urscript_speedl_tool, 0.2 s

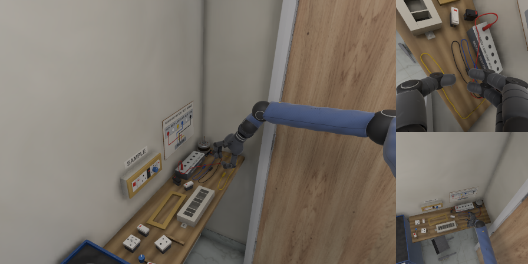R 117 707 1026, -46 87 20, -46 -42 78, 23, tips 0 -23 158, 15 22 160, -15 21 160. Base. Camera 1663, 0 47 88, 100 -1 0

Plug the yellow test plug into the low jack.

speedl(in_tool([-0.047, -0.024, -0.001, 0.49, -0.27, -0.48]), a=5)
rq_move(217)
set_thumb([0.000, 0.000, 0.000])
set_index([0.000, 0.000, 0.000])
set_middle([0.000, 0.000, 0.000])
set_base([0.000, 0.000, 0.00])
